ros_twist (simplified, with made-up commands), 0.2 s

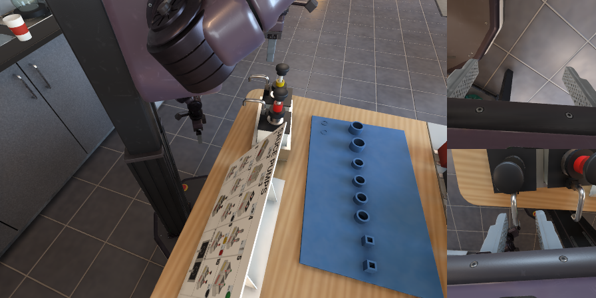R 315 110 1082, 1 0 -100, -39 -92 0, 36. L 60 331 543, 0 0 -100, 0 100 0, 110. Base. Camera 58 -538 1478, 9 62 -78, 98 -19 -3

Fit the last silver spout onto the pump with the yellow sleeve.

right_twist: {linear: {x: -0.014, y: -0.110, z: 0.140}, angular: {x: 0.00, y: 0.00, z: 0.00}}
right_gripper: {position: 0.036}
left_twist: {linear: {x: 0.000, y: 0.000, z: 0.000}, angular: {x: 0.00, y: 0.00, z: 0.00}}
left_gripper: {position: 0.110}
cmd_vel: {linear: {x: 0.000, y: 0.000}, angular: {z: 0.00}}
